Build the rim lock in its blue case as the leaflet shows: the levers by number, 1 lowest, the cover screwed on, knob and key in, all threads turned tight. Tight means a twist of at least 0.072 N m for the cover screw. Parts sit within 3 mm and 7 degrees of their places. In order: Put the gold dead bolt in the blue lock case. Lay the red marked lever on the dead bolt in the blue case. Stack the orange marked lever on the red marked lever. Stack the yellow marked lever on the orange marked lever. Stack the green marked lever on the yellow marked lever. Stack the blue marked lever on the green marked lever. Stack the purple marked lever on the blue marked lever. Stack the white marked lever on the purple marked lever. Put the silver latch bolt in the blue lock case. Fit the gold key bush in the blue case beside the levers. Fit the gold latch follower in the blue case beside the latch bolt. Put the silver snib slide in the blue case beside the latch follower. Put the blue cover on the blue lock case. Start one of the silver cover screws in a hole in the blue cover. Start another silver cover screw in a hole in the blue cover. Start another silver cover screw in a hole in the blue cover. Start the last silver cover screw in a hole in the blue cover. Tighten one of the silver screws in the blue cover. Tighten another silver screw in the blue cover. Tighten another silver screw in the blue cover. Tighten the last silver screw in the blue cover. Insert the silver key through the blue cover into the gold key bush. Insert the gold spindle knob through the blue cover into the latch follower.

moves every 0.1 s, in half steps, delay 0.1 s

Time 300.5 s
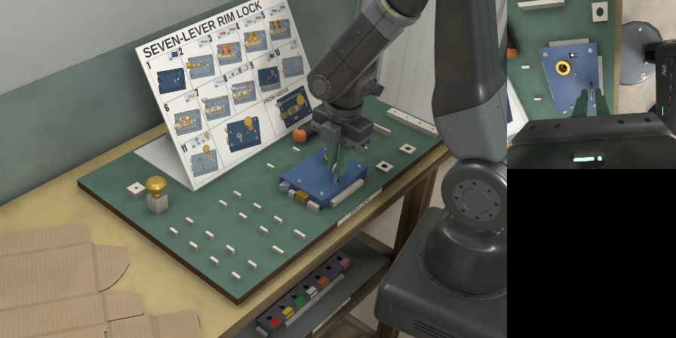C537 R545695509500600500573500431014e565553474

R500492498
R500480498
R500468500
R500460500
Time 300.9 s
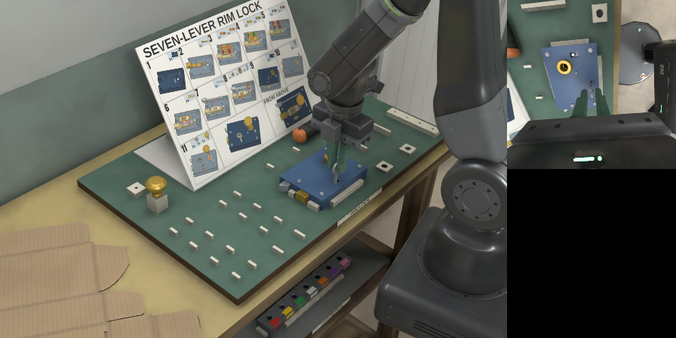C537 R545691509500600500573500431014e568552471

R480460496500500500540
R447468490500500500540
R415482487500500500540
R395494484500500500540
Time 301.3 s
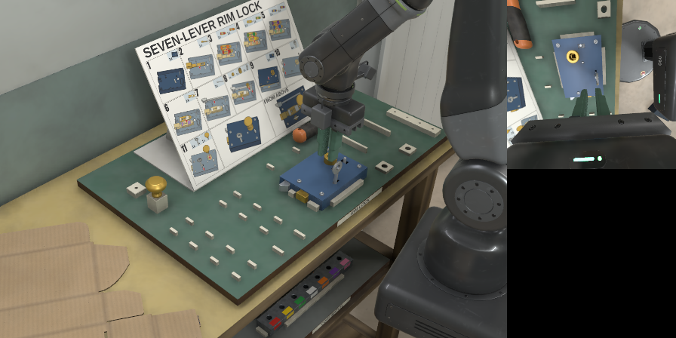C537 R535685507500600500572500431029e569551467

R387500484498500500526
R387504482
R387504482
R387504482
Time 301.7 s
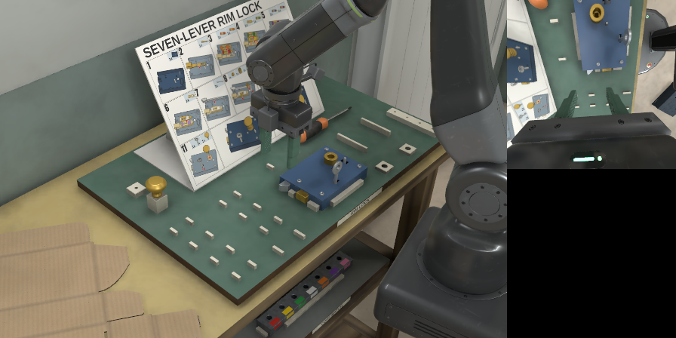C537 R510685504501600500572499431055e556555467

R387504482
R387504484
R387504484
R387504482
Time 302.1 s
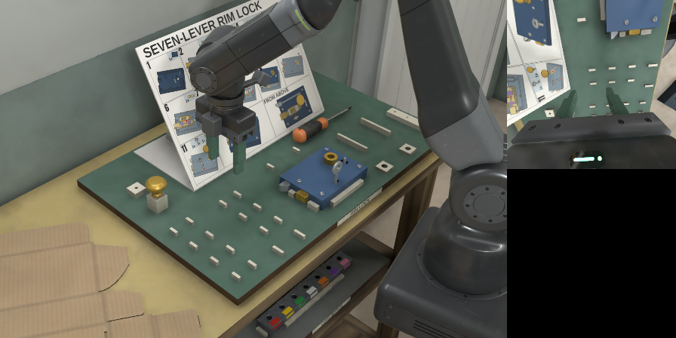C537 R482687500501600500572499431055e541562467

R391504482
R397506483
R415510487
R441514491
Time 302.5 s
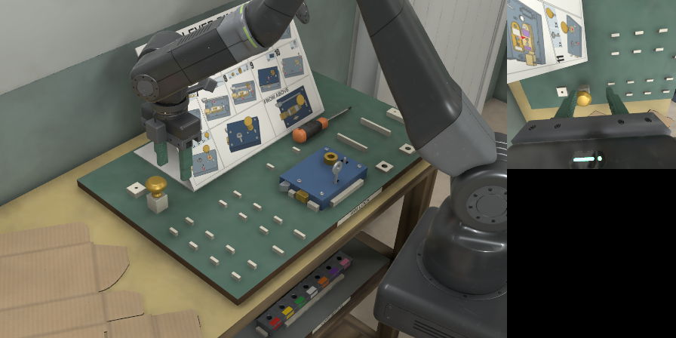C537 R461689497501600500572499431055e528571466

R466512496
hold
R500500498
R504498500500500500500
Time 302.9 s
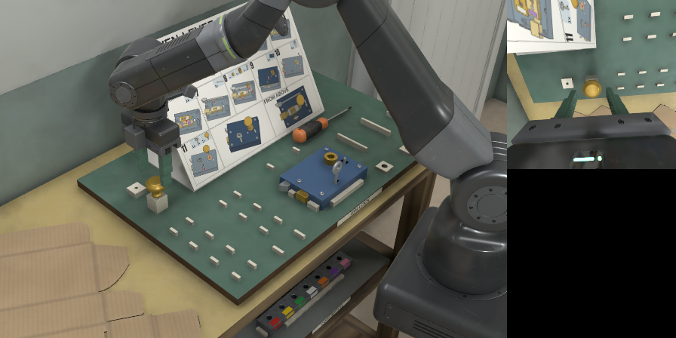C537 R458690496500600500572500431055e524574466

R502498500
hold
R502508500
R502524500
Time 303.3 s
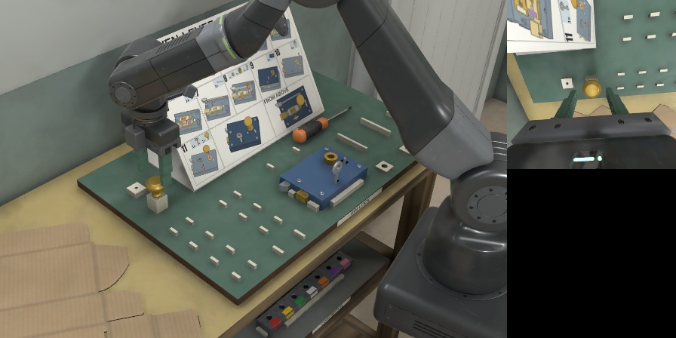C537 R458691496500600500572499431055e524574466

R502534500
R502530500
R504518500
hold
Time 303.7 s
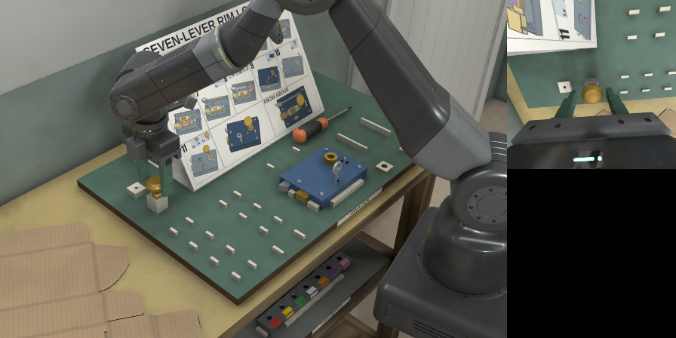C537 R458697496501600500572499431055e521577466

R502500500
R500498500502500500460
R502500498502500500460
R502500498500500502460
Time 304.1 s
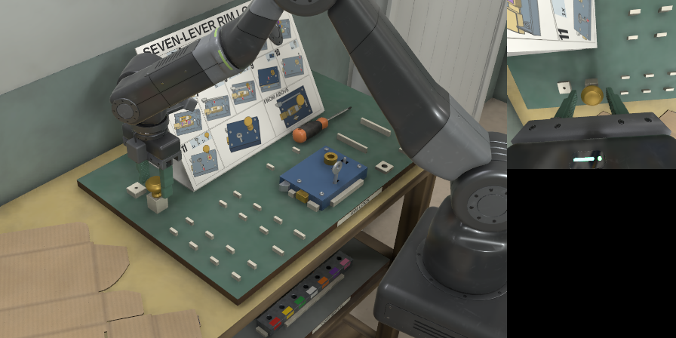C537 R458697496500600500572500431040e521577466

R502498500500502502460
R502494502500502500490
R502482500500500500490
R502466500500500500490
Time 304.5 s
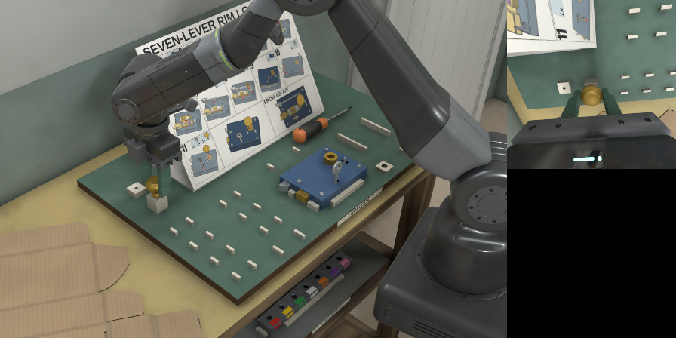C537 R458695496500600500572500431040e522577466

R502448500
R508440503
R537450512
R568466524
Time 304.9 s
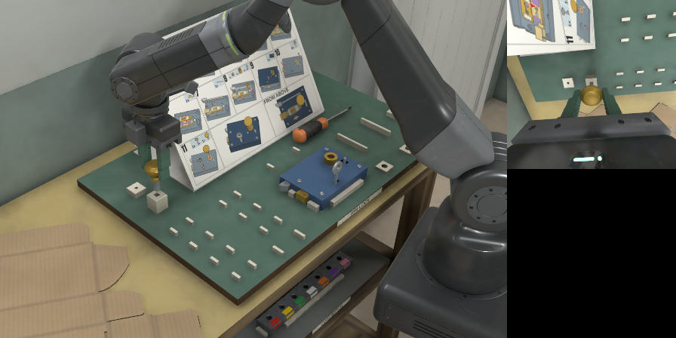C537 R461685497500600500572500430040e528571466

R589482532
R599492535
R601496535
R601498535
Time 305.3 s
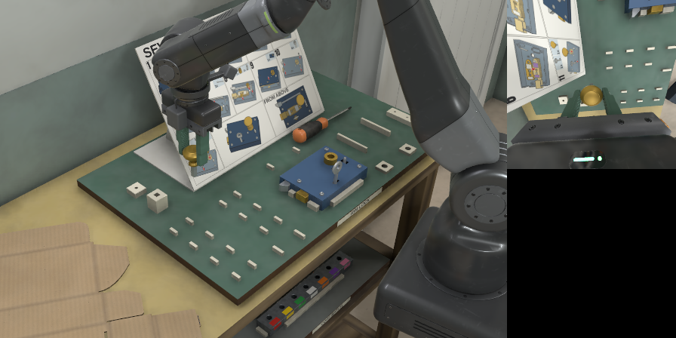C537 R484683505500600500572500430040e540563468

R601498535
R601498535
R601498535
R601498533
